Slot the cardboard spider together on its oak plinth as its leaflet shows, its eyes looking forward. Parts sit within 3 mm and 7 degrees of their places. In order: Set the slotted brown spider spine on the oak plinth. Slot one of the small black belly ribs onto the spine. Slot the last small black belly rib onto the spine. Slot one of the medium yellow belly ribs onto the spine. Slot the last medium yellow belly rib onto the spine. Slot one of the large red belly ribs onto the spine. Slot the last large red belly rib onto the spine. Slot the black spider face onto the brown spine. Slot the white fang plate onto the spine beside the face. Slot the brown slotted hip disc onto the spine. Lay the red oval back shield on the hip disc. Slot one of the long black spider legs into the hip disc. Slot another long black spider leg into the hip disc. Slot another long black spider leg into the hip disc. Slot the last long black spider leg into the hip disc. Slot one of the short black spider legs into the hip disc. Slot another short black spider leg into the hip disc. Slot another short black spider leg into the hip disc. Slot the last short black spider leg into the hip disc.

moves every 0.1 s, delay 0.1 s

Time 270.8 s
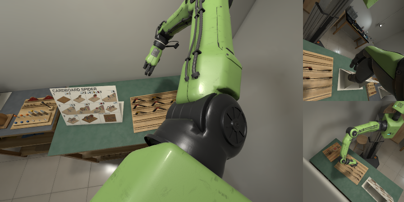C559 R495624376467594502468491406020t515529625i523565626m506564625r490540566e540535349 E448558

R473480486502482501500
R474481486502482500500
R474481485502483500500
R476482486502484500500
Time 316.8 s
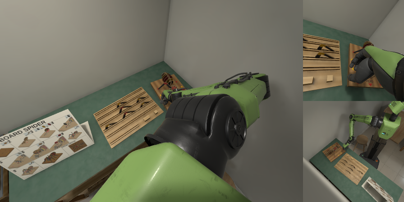C559 R522676356488599498489501599020t515529625i524565626m506564625r490540566e587583312 E448558

hold
hold
hold
B500500507
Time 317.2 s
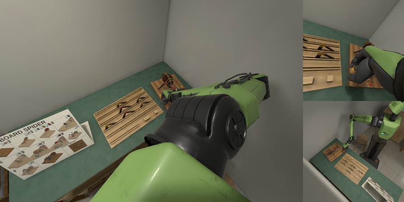C559 R521676356487599498489501599020t515529625i524565626m506564625r490540566e586584312 E448558

B500500521
B500500537
R498500500 B500500550
B500500560
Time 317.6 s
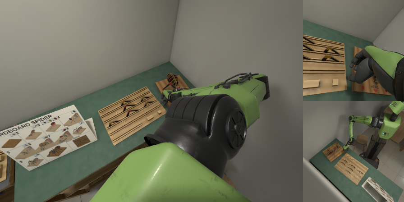C558 R521676356487599498489501599020t515529625i524565626m506564625r490540566e588584311 E448558

B500500568
B500500572
B500500573
B500500569
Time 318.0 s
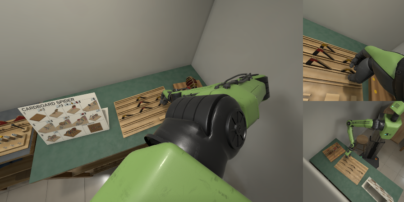C559 R521676356487599498489501599020t515529625i524565626m506564625r490540566e589584310 E448558

B500500563
B500500554
B500500541
B500500528
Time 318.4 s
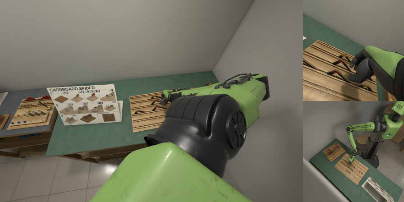C559 R521676356487599498489501599020t515529625i524565626m506564625r490540566e588584311 E448558

B500500513
R501500500
hold
hold
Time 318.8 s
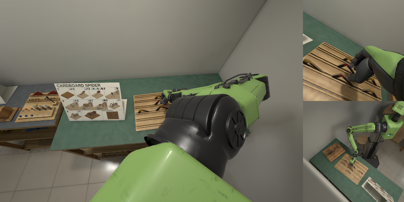C559 R521676356488599498489501599020t515529625i524565626m506564625r490540566e587584312 E448558

hold
hold
R500501500
R500507500e500507500
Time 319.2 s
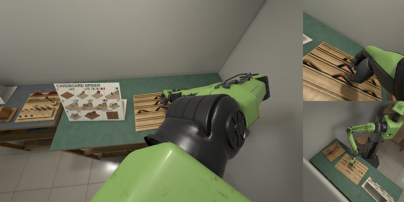C559 R521676356487599498489501599020t515529625i524565626m506564625r490540566e587584312 E448558

R500515500e500516500
R500520500e500521500
R500519500e500518502
R499513500e500512502
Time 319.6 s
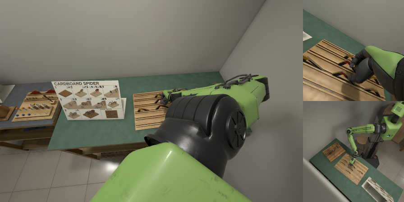C559 R521676356487599498489501599020t515529625i524565626m506564625r490540566e587583312 E448558

hold
R500500499
hold
hold
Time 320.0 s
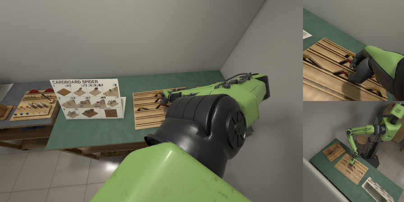C559 R521676356487599498489501599020t515529625i524565626m506564625r490540566e587584312 E448558

hold
R496504501501499500500
R491509502502498500500
R491513501502498500500
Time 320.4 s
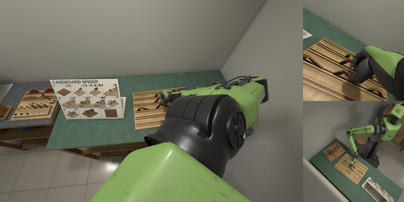C559 R520677356487599499488500599020t515529625i524565626m506564625r490540566e586585311 E448558

R492514501501498501500
R495514501
R498513500
R499508500
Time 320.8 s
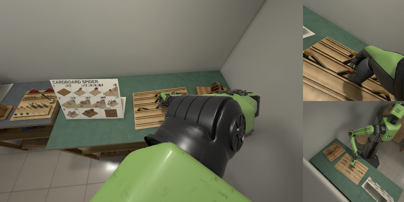C559 R518683357487599500486498599020t515529625i524565626m506564625r490540566e584597303 E448558

hold
hold
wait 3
R499500500
hold
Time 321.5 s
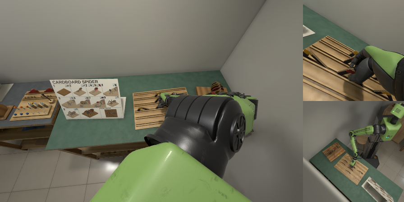C559 R518684357487599500486498599020t515529625i524565626m506564625r490540566e584599301 E448558

hold
hold
Rt500506500i500494500m500495500
hold
Rt500506500i500494500m500495500
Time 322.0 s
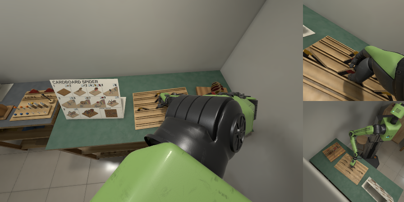C559 R517684357487599500486498599015t515532625i524562626m506562625r490540566e583599301 E448558

Rt500506500i499494500m500495500
Rt500506500i500494500m500495500
Rt500506500i500493500m500495500
Rt500501499i500498499m500495500
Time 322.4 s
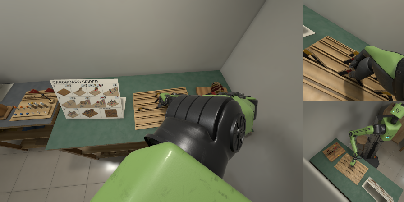C559 R517684357486599500486498599003t515537625i524556626m506556626r490540566e583599301 E448558

Rt500508498i499496498m500498499
Rt501513496i498494497m500497498r500501498
Rt501518494i499496497m500497497r500500497
Rr500500497
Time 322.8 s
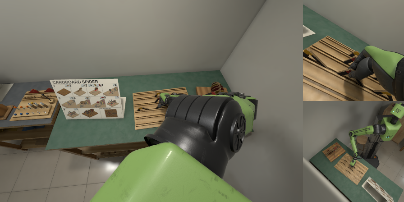C559 R517684357486599500486498599002t515537626i524553626m506554625r490540565e583599301 E448558

Ri498494497r500500497
Rt501513496i498492497r500500497
hold
Rm499494498r500501497
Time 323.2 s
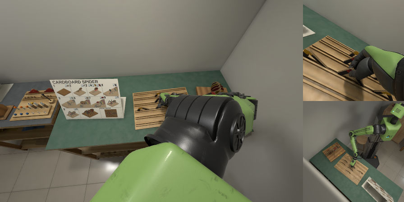C559 R517684357487599500486498599001t515539625i524556626m506556625r490540561e583599301 E448558

hold
hold
R500498500t502513495r500501498
R500491500e500491500
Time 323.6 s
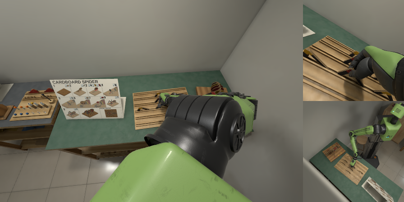C559 R517684357487599500486498599001t515539625i525555626m506556625r490541558e583599301 E448558

R500482500e500483499
R500477500m500495497r500501499e500477500
R500475500e501476502
R500476500e501476502
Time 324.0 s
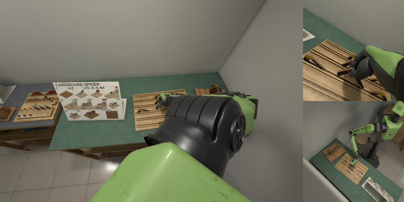C558 R517684357487599500486498599001t515539625i525555626m506556625r490543556e584600302 E448558

R500481500e499482498
R500490500e498491496
hold
hold
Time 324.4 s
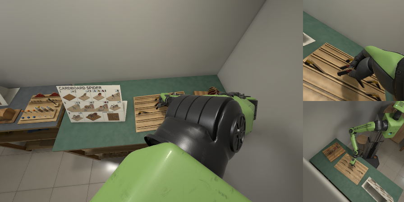C558 R518685357487599500486498599001t515539625i525555626m506556625r490543556e583600301 E448558

hold
hold
R500497500500501500500
R501487501500505500500
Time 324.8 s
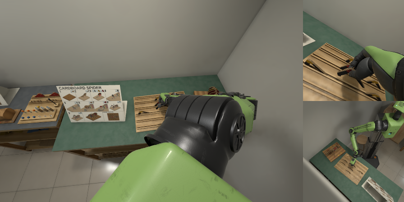C559 R517685357487599500486498599001t515539625i525555626m506556625r490543556e583599301 E448558

R503476502500510499500
R505469503501515499500
R506468504502518500500i497491497
R506471506504518500500
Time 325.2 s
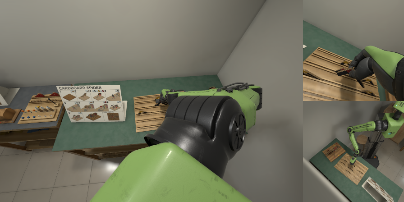C559 R519674358487599503504497600001t515539625i524555626m506556625r490543556e585592308 E448558

R506476507505518500500
R506480509506518500500
R507483512506518501500
R507486514506518501500
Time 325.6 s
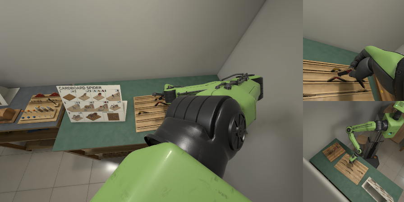C559 R522664362489598514531490595001t515539625i523555626m506556625r490543556e584586314 E448558

R508488515506518501500
R509489515506518502500
R510490515507518502500
R510491515506516501500
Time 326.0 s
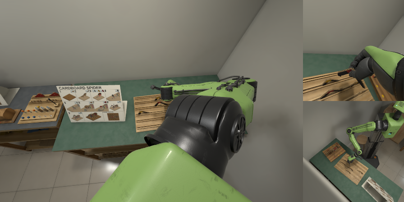C559 R526659369492596526555483582001t515539625i523555626m506556625r490543556e582590314 E448558

R509492513505515501500
R507493510505512501500
R505494508504509501500
R503497505502505500500
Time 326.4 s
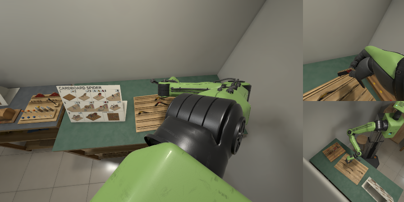C559 R529656374496594534571479567001t515539625i523555626m506556625r490543556e579594314 E448558

hold
hold
hold
B500500497
R500499500 B500500487
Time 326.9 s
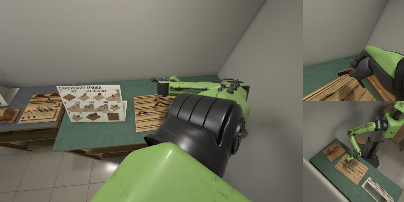C559 R530655375497594535573478565001t515539625i523555626m506556625r490543556e578594314 E448558

B500500472
R501500499 B500500457
R502500499 B500500444
R502500499 B500500435
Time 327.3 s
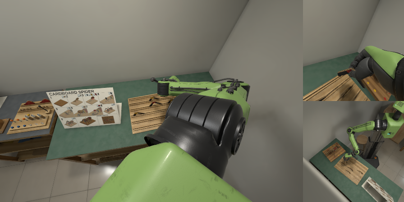C559 R530655375497594535573478565001t515539625i523555626m506556625r490543556e577594316 E448558

B500500430
B500500428
B500500428
B500500432
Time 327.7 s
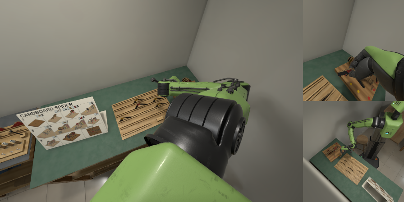C559 R530655375497594535573478565001t515539625i523555626m506556625r490543556e576594316 E448558

B500500439
B500500449
B500500461
B500500476
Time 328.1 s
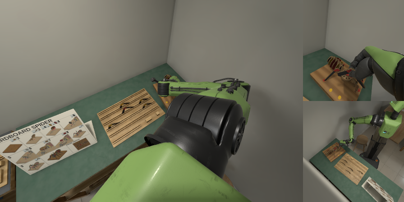C559 R530655375497594535573478565001t515539625i523555626m506556625r490543556e577594316 E448558

B500500490
R498499501
Rt502513496i499491496m500496499
R499500500
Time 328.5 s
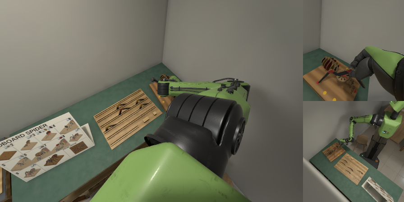C559 R530655376497594535573478565001t515539625i523555626m506556625r490543556e578594315 E448558

hold
hold
R503505501501505502500
R506510503501510504500m500494497
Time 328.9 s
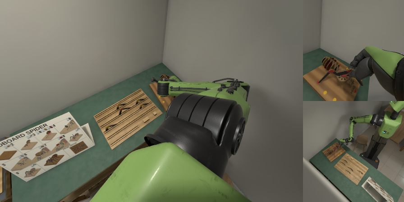C558 R530655376497594535573478565001t515539625i525554626m506556626r490543556e578594315 E448558

R509513503502514505500
R510515503502516506500
R510516503502516506500
R509516503502516506500
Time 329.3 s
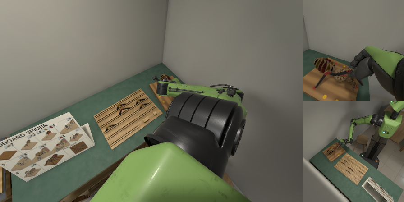C559 R534662377497592538587484547001t515539625i525554626m507556625r490543556e575600312 E448558

R508516503502517506500
R508516502503517505500
R507516501503517505500
R506517501502517505500t503513495
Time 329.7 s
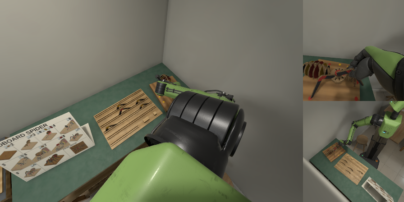C559 R538669378499591542597490523001t515539625i525554626m507556625r490543556e570608309 E448558

R505517500502517504500
R505516499503516504500
R504515499503515503500
R503514499502514503500
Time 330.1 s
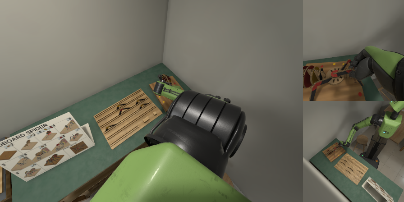C559 R540676378504589545600496498001t515539625i525554626m507556625r490543556e563614308 E448558

R501511499502511502500
R501508499502508502500
R501504499501505501500
Rt504513496
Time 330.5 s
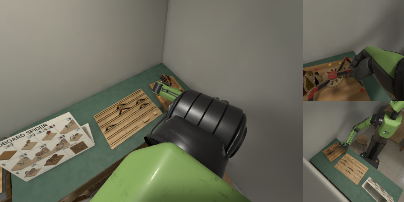C559 R541681378509588547598500483001t515539625i525554626m507556625r490543556e558617308 E448558

hold
hold
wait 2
R501500500
hold
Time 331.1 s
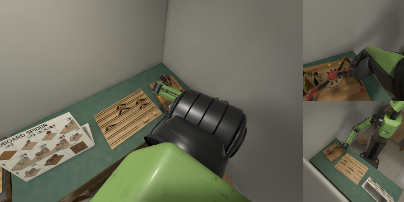C559 R541681378509588547598500482001t516539625i525554626m507556625r490543556e557617308 E448558

hold
hold
R498500501499502499500
R497500501498503499500
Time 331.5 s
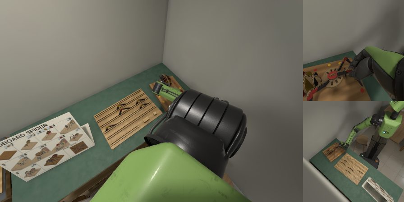C559 R541681378509588546598499482001t516539625i525554626m507556625r490543556e557617308 E448558

hold
hold
R500499500
hold
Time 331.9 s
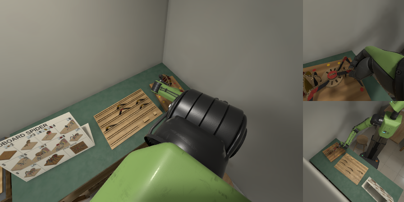C559 R541681378511589545598498479001t516539625i525554626m507556625r490543556e555618309 E448558

R500500500
R500505500e499505500
R500512500e499512500
R499516500e499516500
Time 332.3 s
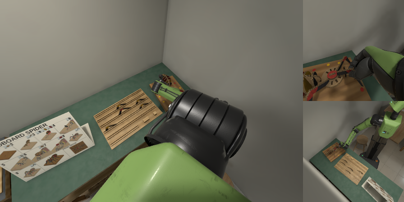C558 R541681378511589545598498479001t516539625i525554626m507556625r490543556e555617309 E448558

R499513500e499514500
R499506500
hold
hold
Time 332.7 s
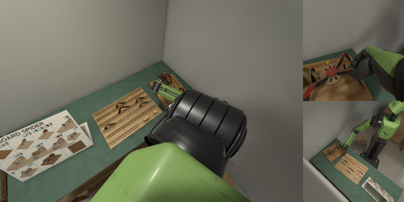C559 R540681378511589545598498479001t516539625i525554626m507556625r490543556e555618309 E448558

hold
hold
R500503500
R500506500e500506500
hold
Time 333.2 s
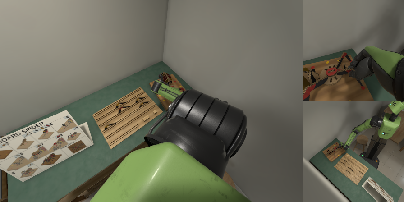C559 R541681378511589545598499479001t516539625i525554626m507556625r490543556e555618309 E448558

hold
hold
hold
hold
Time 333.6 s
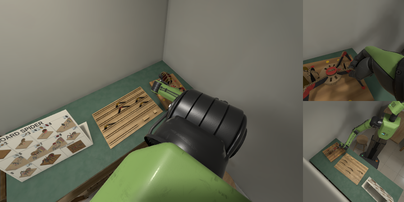C559 R540681379511589545598498479001t516539625i525554626m507556625r490543556e555618309 E448558

Rt503509497i498495498m499496498
Rt501502500i500499500m500499500
Rt500499500i500501500m500501500
Rt500498500i500502500m500503500
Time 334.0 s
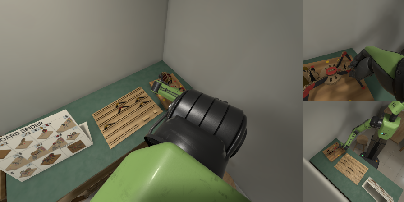C559 R540681379511589545598498479002t516538625i524555626m507556625r490543556e555618309 E448558

Rt500497500i500503500m500504500
Rt500495500i500506500m500505500r500500501
Rt500493500i500508500m500506500r500498505
Rr500497506
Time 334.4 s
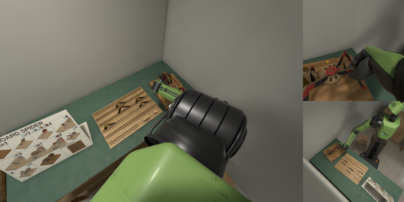C559 R540681379511589545598498479010t516534625i525559626m507560625r490543556e555618309 E448558

Rt499497499i499503499r500498507
hold
Rr500500503
Rr500500502
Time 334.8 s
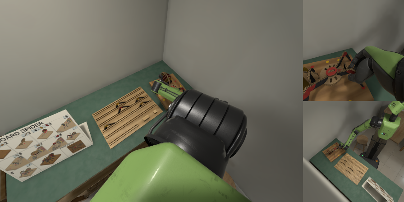C559 R540681379511589545598498479020t515530624i524564625m507564625r490540564e555618309 E448558

hold
hold
R501487499500499498500
R502475497500497495500
R507472493499492493500
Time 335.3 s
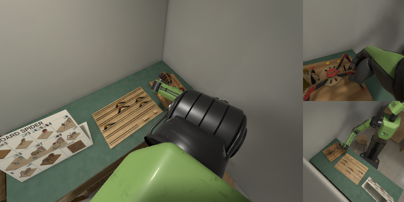C559 R541677378513588545598496480020t515529624i524564625m507564625r490540566e556617309 E448558

R512475488497488492500
R516478485496486490500
R518481483496487490500
R519484483495488489500
